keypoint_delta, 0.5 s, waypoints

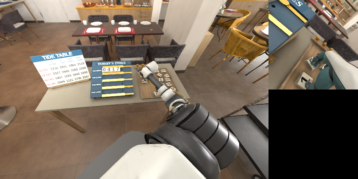R 108 616 648, 0 100 0, -16 0 99, 51, tips 15 14 124, 24 79 125, 7 80 126, -10 41 66, -22 39 60. Base. Head -40 50. Camera 674, 1 78 62, 100 -2 0

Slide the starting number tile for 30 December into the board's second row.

R501501501499499500499499500t500500500i500500500r500500500l500500500 B514537466 E501500
